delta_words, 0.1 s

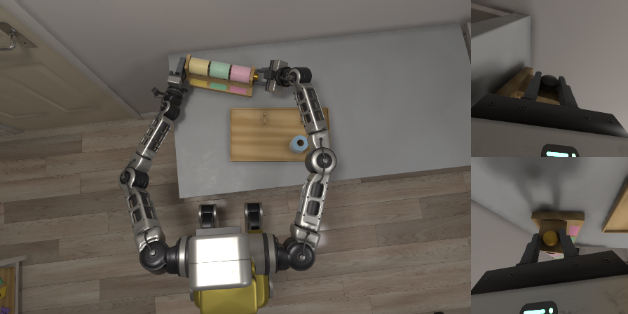R 86 1034 487, -59 73 34, -18 30 -94, 37. L -212 1038 546, 20 13 97, 2 -99 12, 33. Base. Camera 1905, -1 99 16, 100 1 0

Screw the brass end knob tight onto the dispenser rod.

R right 1 tipaway 6 cw 1 tipright 2 open 5 L right 1 up 1 tipnear 5 tipleft 1 close 33 B500500500
